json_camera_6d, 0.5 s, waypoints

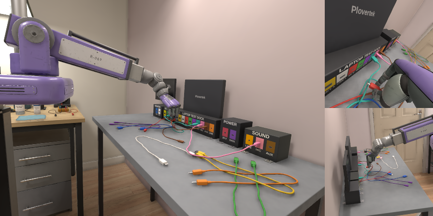R 66 55 921, 8 95 30, 70 16 -69, 0, tips 15 40 122, 16 60 122, 7 32 70, -8 29 64, -17 31 56. Base. Camera 248, 5 -99 -14
{"arm": {"position": [0.066, 0.055, 0.921], "rotation": [0.705, -0.268, 0.656, 0.704, 0.161, -0.691], "gripper": 0.000, "thumb": [0.015, 0.040, 0.122], "index": [0.016, 0.060, 0.122], "middle": [0.007, 0.032, 0.070], "ring": [-0.008, 0.029, 0.064], "little": [-0.017, 0.031, 0.056]}, "base": [0.000, 0.000, 0.000]}

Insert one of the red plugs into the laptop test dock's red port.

{"arm": {"position": [0.070, 0.057, 0.923], "rotation": [0.845, -0.238, 0.479, 0.522, 0.176, -0.834], "gripper": 0.000, "thumb": [0.019, 0.066, 0.109], "index": [0.021, 0.034, 0.112], "middle": [0.007, 0.032, 0.071], "ring": [-0.008, 0.029, 0.063], "little": [-0.016, 0.031, 0.058]}, "base": [0.000, 0.000, 0.000]}
